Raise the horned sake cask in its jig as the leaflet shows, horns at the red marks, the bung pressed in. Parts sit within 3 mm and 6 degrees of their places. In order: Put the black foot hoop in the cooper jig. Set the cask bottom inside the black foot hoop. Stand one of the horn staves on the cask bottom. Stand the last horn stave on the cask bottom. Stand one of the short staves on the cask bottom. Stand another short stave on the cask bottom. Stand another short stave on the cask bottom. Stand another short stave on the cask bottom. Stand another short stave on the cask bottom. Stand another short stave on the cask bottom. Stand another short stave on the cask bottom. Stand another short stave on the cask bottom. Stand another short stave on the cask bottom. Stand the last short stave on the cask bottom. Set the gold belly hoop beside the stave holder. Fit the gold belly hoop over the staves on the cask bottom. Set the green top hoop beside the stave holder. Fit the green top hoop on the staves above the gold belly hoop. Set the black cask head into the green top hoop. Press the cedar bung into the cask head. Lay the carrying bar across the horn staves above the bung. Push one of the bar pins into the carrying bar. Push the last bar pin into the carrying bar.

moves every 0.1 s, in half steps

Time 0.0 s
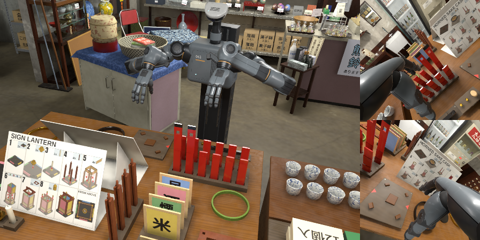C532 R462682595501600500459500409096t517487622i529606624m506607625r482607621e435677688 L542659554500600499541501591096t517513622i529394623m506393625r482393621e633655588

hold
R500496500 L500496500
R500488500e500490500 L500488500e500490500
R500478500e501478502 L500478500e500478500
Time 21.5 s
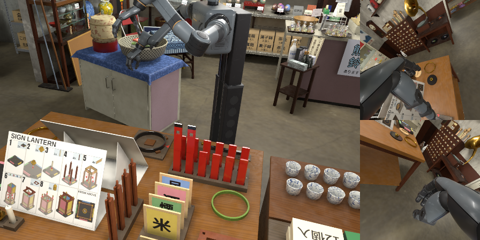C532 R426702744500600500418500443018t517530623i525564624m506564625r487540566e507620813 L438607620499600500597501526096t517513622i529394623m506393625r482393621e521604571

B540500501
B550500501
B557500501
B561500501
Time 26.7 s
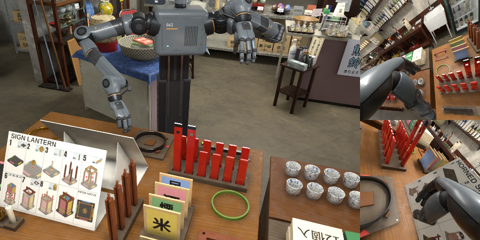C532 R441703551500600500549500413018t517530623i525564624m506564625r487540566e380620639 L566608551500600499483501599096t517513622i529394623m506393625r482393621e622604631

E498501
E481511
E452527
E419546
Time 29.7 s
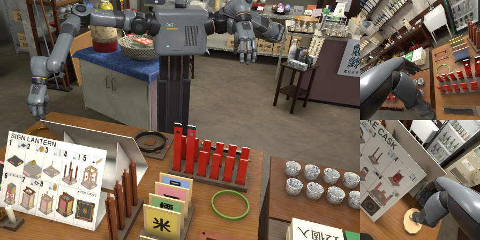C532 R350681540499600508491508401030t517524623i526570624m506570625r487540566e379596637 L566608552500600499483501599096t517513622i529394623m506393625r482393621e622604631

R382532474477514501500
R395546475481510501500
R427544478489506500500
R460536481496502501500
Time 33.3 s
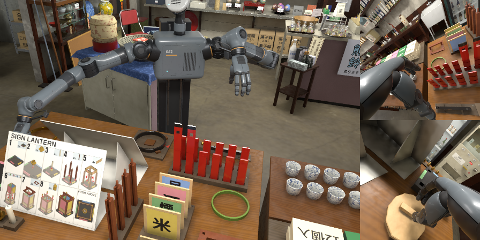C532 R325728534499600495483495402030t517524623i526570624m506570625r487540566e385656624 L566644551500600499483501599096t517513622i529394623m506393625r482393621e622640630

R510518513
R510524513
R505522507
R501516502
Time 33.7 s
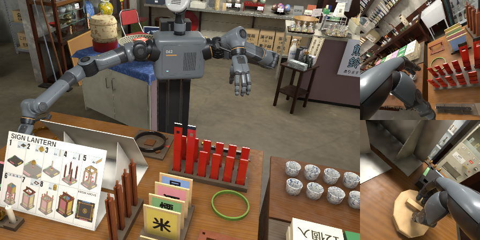C532 R327732536499600495482495402030t517524623i526570624m506570625r487540566e384657628 L566644552500600499483501599096t517513622i529394623m506393625r482393621e622640630

hold
hold
Rt500500501
Rt500503501i500498501m500496500
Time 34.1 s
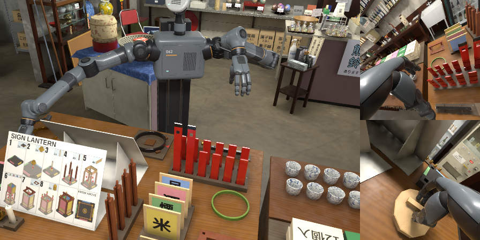C532 R327733536499600495482495402029t517524623i526570624m506570625r487540566e384657627 L566644552500600499483501599096t517513622i529394623m506393625r482393621e622640630

Rt500504500i500496500m500495500
Rt500506500i500496500m500495500
Rt500506500i499494500m500495500
Rm500495500
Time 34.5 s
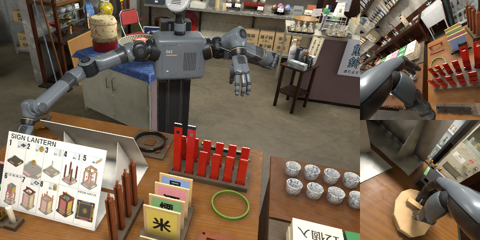C532 R327733536499600495482495402019t517528624i525565625m506564625r487540566e384657627 L566644552500600499483501599096t517513622i529394623m506393625r482393621e622640630

Rt500505500i500495500m500495500
Rt500506500i499494500m500497500
Rt500506500i499494500m500500499
Rt500507499i500499499
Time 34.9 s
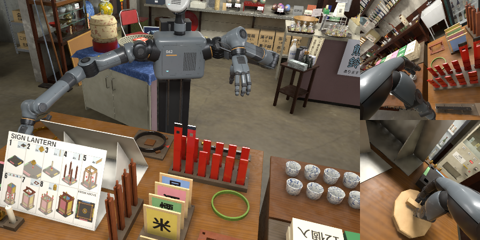C532 R327733536499600495482495402012t516533624i525561626m506562625r487540566e384657627 L566644551500600499483501599096t517513622i529394623m506393625r482393621e622640630

Rt501503499i500497499m500498499
Rt502513496i499492497m500493498r500500499
Rt503522491i499485495m500488495r500500497
Rt504529487i499482493m500485493
Ri499483494m500486494r500500497
Rr500500497
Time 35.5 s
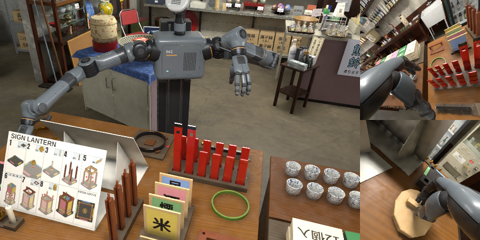C532 R327733536499600495482495402008t516536623i525560625m506560624r487540563e384657627 L566644551500600499483501599096t517513622i529394623m506393625r482393621e622640630

R500502500t504527488
Rr500500497
hold
Rr500500497
R500500500
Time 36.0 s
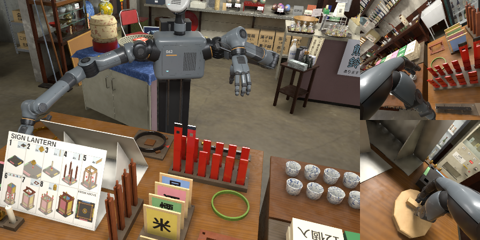C532 R327733536499600495482495402008t516535623i525560625m506560624r487541559e384658627 L566644551500600499483501599096t517513622i529394623m506393625r482393621e622640630

R500494500
R501484502r500501499
R501462502
R503442507
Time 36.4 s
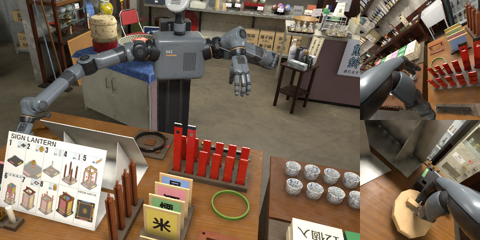C532 R327727536499600495482495402008t516535623i525560625m506560624r487541558e382655629 L566644551500600499483501599096t517513622i529394623m506393625r482393621e622640630

R507420517500498500500r500501499
R512404525504494499500
R520392533507486497500
R524388538511478496500e500398522
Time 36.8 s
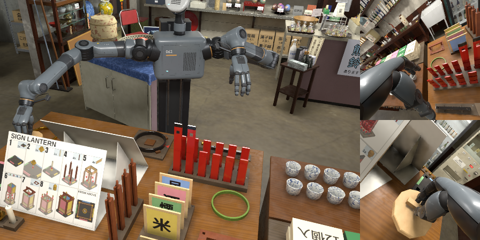C532 R330707543499600498489498401008t516535623i525560625m506560624r487542557e378638638 L566644551500600499483501599096t517513622i529394623m506393625r482393621e622640630

R528402538516474496500e509406505 L503500501
R532418537517470495500e523408487
R536436535517472493500e536404466
R532452531511480496500e542412464
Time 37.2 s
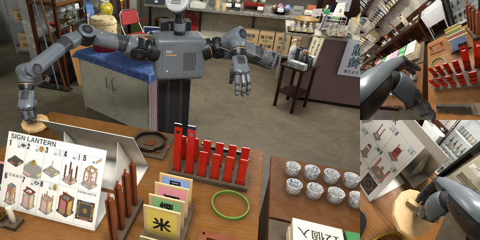C532 R336691550501600509509509401008t516535623i525560625m506560624r487542557e383617635 L566644552500600499483501599096t517513622i529394623m506393625r482393621e622640631

R525464531508488499500e533432485
R520470535506492500500e520450507
R520474539506492498500e514460518
R520486535502502499500e511464528
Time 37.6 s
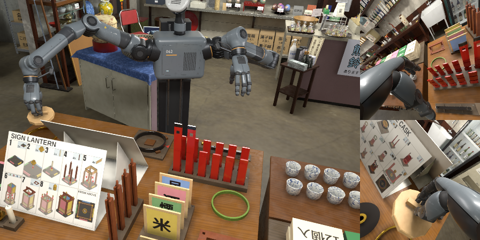C532 R341685557500599513514513402008t516535623i525560625m506560624r487542557e389604635 L566644552500600499483501599096t517513622i529394623m506393625r482393621e622639631

R521504531494516502500e512464541 L498500501
R522516528488528503500e513464544
R520520529486532501500e516468541
R517538526484536502500e512478530
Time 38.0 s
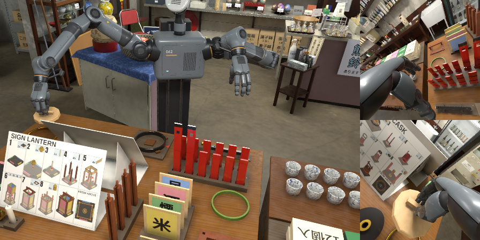C532 R346689563500600504493504400008t516535623i525560625m506560624r487542557e392596644 L566644551500600499483501599096t517513622i529394623m506393625r482393621e622640630

R512566519483542505500e504492516
R506572510486534503500e496506500
R503556501492516501500e488516492
R499532496496506501500e491514493
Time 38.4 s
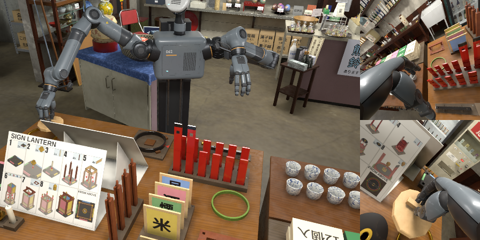C532 R347702564499600495474495404008t516535623i525560625m506560624r487542557e391597645 L566644551500600499483501599096t517513622i529394623m506393625r482393621e622640630

R499512498
R502500499 L503500503
hold
R499498503 L500500500
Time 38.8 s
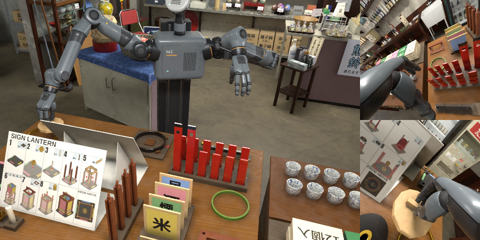C532 R347703564498600495473495404008t516535623i525560625m506560624r487542557e391598645 L566644552500600499483501599096t517513622i529394623m506393625r482393621e622640631

B500500496
B500500486
R500500500 B500500471
R499500503t504527489m500486493r500501500 L498498501 B500500455
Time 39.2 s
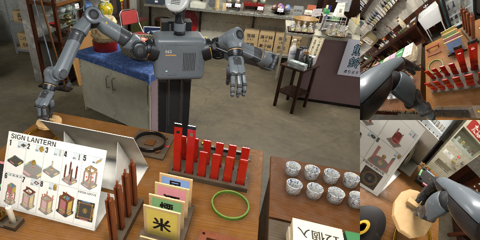C532 R341703573498600495468495405008t516535623i525560625m506560624r486542557e389598649 L559644548500600499489501599096t517513622i529394623m506393625r482393621e620640626

R497500503 L496498500 B500500443
B500500434
R496500502 B500500429
L500500500 B500500426
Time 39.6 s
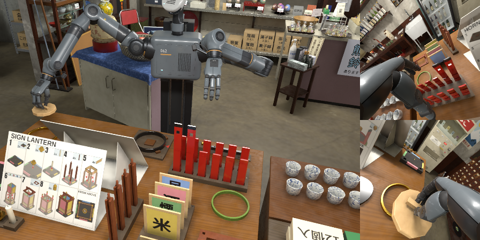C532 R322703607497600496450495413008t516535624i525559625m506559624r486543557e386598671 L531644539500600499508501600096t517513622i529394623m506393625r482393621e607640605

B500500426
B500500429
B500500436
L501500501 B500500445
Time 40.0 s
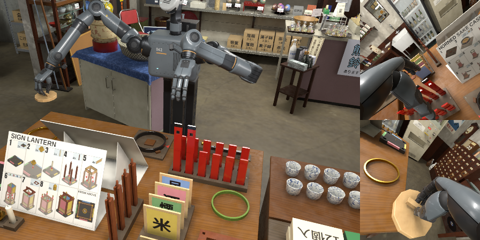C532 R311703646496600496434495425008t516535624i525559625m506559624r486543557e386598696 L501644536500600499529501596096t517513622i529394623m506393625r482393621e589640584

B500500456
R503498497 B500500469
L504500498 B499500484
R504498495 L507500498
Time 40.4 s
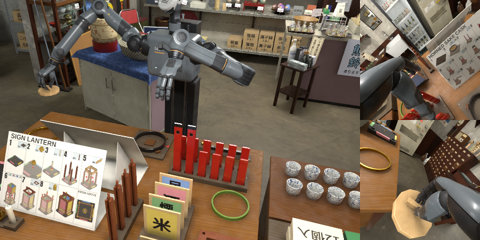C532 R309703661496600496428495431008t516535624i525559625m506559624r486543557e388598707 L490644537500600499536501593096t517513622i529394623m506393625r482393621e579640576

R502498497 L506500499
hold
hold
hold
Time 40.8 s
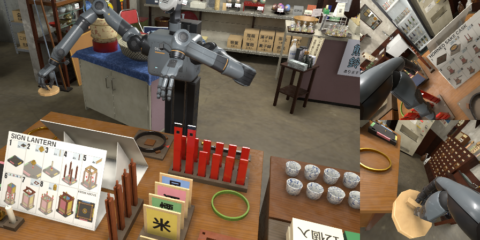C532 R309703660496600497428495431008t516535624i525559625m506559624r486543557e388598707 L491644537500600499536501593096t517513622i529394623m506393625r482393621e579640576

hold
hold
hold
E508499
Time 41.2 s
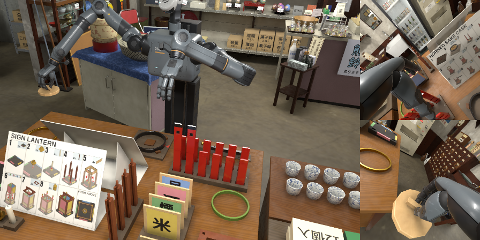C532 R309703660496600497428495431008t516535624i525559625m506559624r486543557e388598707 L491644537500600499536501593096t517513622i529394623m506393625r482393621e579640576

E532495
E565491
E595487
E611484
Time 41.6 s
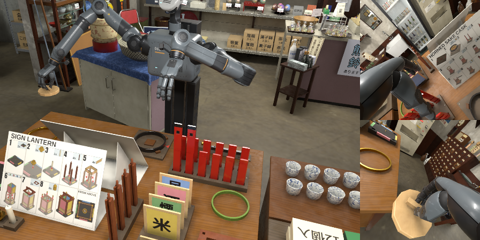C532 R309703660496600497428495431008t516535624i525559625m506559624r486543557e388598707 L491644537500600499536501593096t517513622i529394623m506393625r482393621e579640576

E608485
E585488
E551493
hold
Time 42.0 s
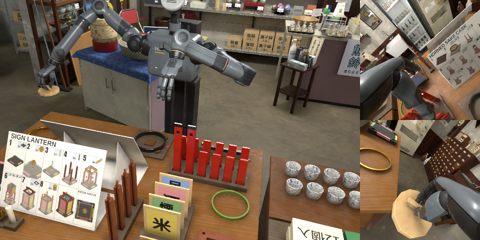C532 R309703660496600497428495431008t516535624i525559625m506559624r486543557e388598707 L491644537500600499536501593096t517513622i529394623m506393625r482393621e579640576

hold
hold
hold
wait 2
R495484497500494500500 L516508498
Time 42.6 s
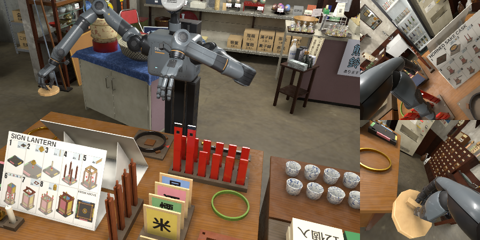C532 R309703660496600497428495431008t516535624i525559625m506559624r486543557e388598707 L491644537500600499536501593096t517513622i529394623m506393625r482393621e579640576

R488464493500486500500 L535516492
R488432480499472498500e506516538 L563530489
R495410468499456496500e504526545 L590542487502498501500
R517410456496442493500e500532535 L607552489505498503500
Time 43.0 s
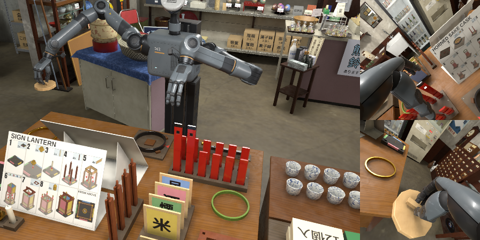C532 R307690656498600496444495418008t516535624i525559625m506559624r486543557e390601714 L503650535499600500536500593096t517513622i529394623m506393625r482393621e591641584

R540424449495436491500e490530517 L611554490507498502500
R558446447495438491500 L604552494509496502500
R567464448495442491500e496508499 L595550497509496504500e552520575
R580478445493440490500e488514493 L596554502509496504500e537566565
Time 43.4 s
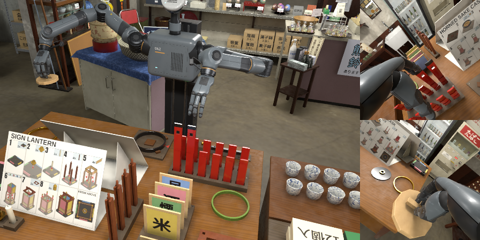C532 R318677645506600494485495401008t516535624i525559625m506559624r486543557e388605716 L525661533497600505534496594096t517513622i529394623m506393625r482393621e608641603

R595486438491436490500 L607560505509496504500e529582569
R607494437489436491500 L613562510509496502500e525578576
R612502440490436493500 L613564516506496500500
R612508442488436495500 L609564519504494499500
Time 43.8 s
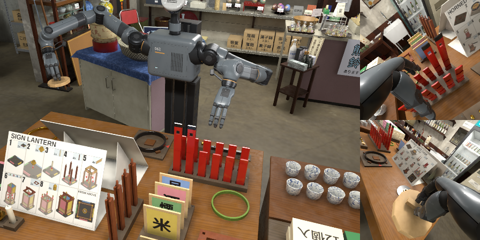C532 R340676632515599492532487406008t516535624i525559625m506559624r486543557e385609714 L549674535494599510532492594096t517513622i529394623m506393625r482393621e613658619

R612514442488438495500 L606568522503490497500
R612518442489438497500 L605570525498486494500
R613520444489438499500 L603574525494482493500
R614522446489438499500 L600578524493480491500
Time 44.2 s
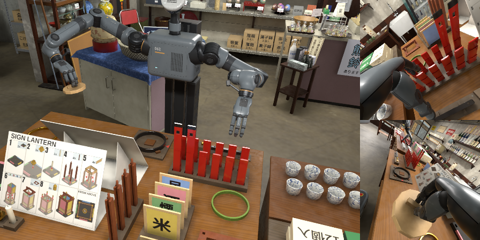C532 R365679619520598492571480432008t516535624i525559625m506559624r486543557e380612707 L572688540495600508522494597096t517513622i529394623m506393625r482393621e614669638

R612524446490438501500 L598580523492478492500
R612524446490438503500m500486492 L592580518492478492500
R612526448490438503500 L584580512492480494500
R612528448489440505500 L566568507495484497500
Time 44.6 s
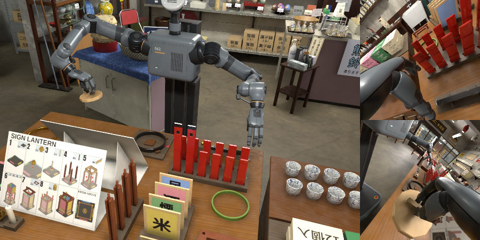C532 R390685607521598495594478474008t516535624i525559625m506559624r486543557e374618694 L592705544499600501507499600096t517513622i529394623m506393625r482393621e610676654

R610532449491440505500 L544546502498490499500
R608532447491438507500 L523524500
R608532449491436507500 L508510498
R608534449492436508500e509542377
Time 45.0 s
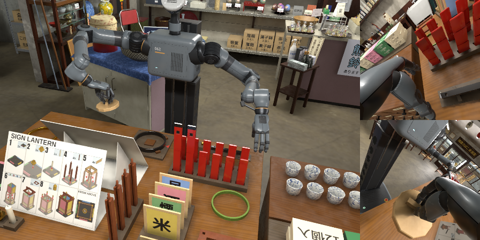C532 R414692596519598498596482521008t516535624i525559625m506559624r486543557e371628672 L598712544500600500502500600096t517513622i529394623m506393625r482393621e609678657

R610536449494436508500e526540368
R610536449494436508500e541540364
R611538450494436510500e559538367
R609540451496436509500e578534370
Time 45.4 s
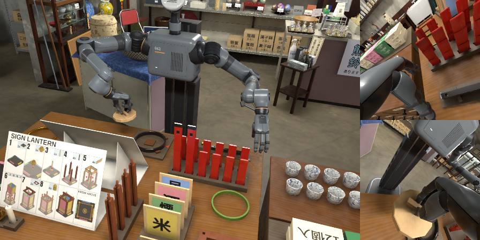C532 R437701585512599502576490565008t516535624i525559625m506559624r486543557e379637643 L598712543500600500502500600096t517513622i529394623m506393625r482393621e609677657

R607542452498436509500e598528375
R604544450498436509500e617520384
R601548453498436507500e628522402
R586550459497452505500e619526427
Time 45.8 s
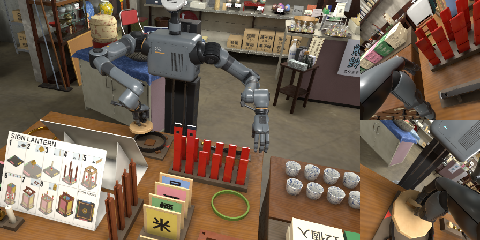C532 R460711575504600505537493593008t516534624i525559625m506559624r486543557e404643618 L598712543500600500502500600096t517513622i529394623m506393625r482393621e609678657

R560550471499476504500
R533542483
R511532495
R500518500
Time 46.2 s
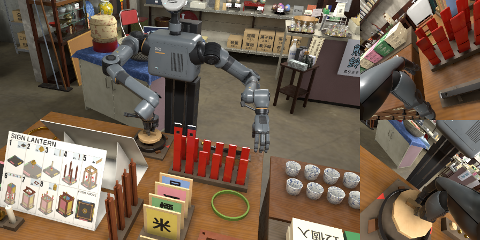C532 R469720571501600506526494596008t516534624i525559625m506559624r486543557e418648612 L598712543500600500502500600096t517513622i529394623m506393625r482393621e609678657

R498506501
hold
R500498500498500501500
hold
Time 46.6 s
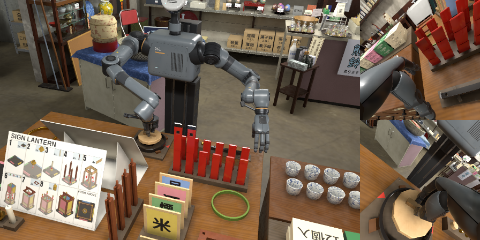C532 R469721570501600505527495596008t516534624i525559625m506559624r486543557e418648612 L598712543500600500502500600096t517513622i529394623m506393625r482393621e609678656

hold
R498500501
R500502500
R500506500
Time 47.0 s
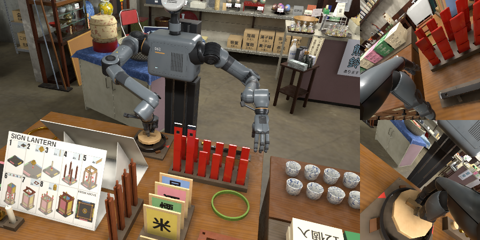C532 R468721570501600505527495596008t516534624i525559625m506559624r486543557e417648612 L598712543500600500502500600096t517513622i529394623m506393625r482393621e609678656

R501508502
R501508502
R502510501499500502500
R502510501
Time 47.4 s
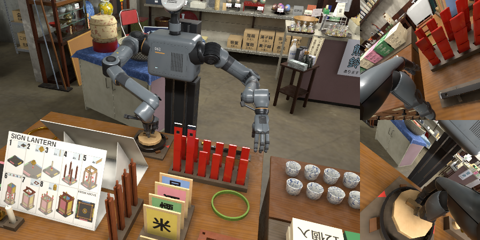C532 R469723571501600504527496596008t516534624i525559625m506559624r486543557e418649612 L598712543500600500502500600096t517513622i529394623m506393625r482393621e609678656

R502510501499498502500
R501510502
R501510502
R500510500
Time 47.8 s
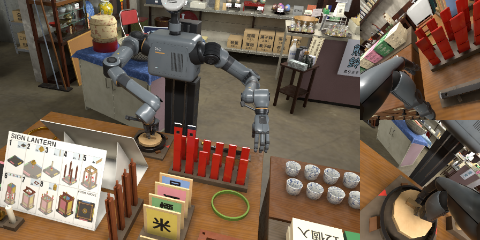C532 R469725571500600504526496596008t516534624i525559625m506559624r486543557e419651612 L598712543500600500502500600096t517513622i529394623m506393625r482393621e609678656

R500510500498500501500
R500510500
R500510500
R501510502
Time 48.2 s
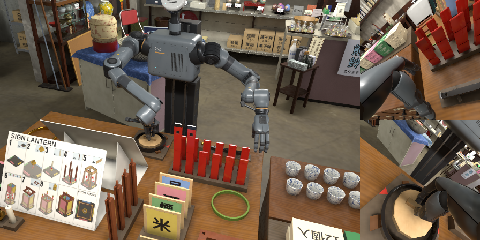C532 R469728571499600503526497597008t516534624i525559625m506559624r486543557e419652612 L598712543500600500502500600096t517513622i529394623m506393625r482393621e609678656

R500510500
R500508500
R500500500
hold
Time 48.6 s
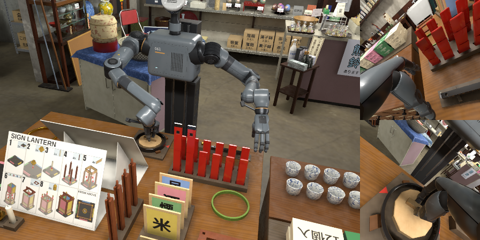C532 R469728571499600503526497597008t516534624i525559625m506559624r486543557e420652612 L598712544500600500502500600096t517513622i529394623m506393625r482393621e609678656

R500500500
hold
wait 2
R500498500
Rt504521492i499488495m500490495
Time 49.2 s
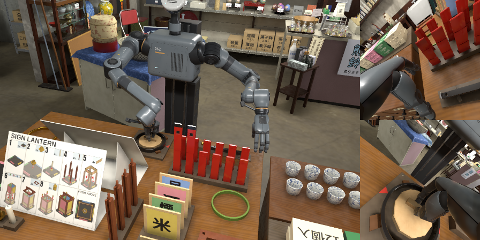C532 R469728571499600503526497597008t516534624i525559625m506559624r486543557e420652612 L598712543500600500502500600096t517513622i529394623m506393625r482393621e609678656

Rt501507498i500496499m500496499
R500498500t500499500i500501500m500501500
Ri500501500
Rt500499500i500502500m500502500
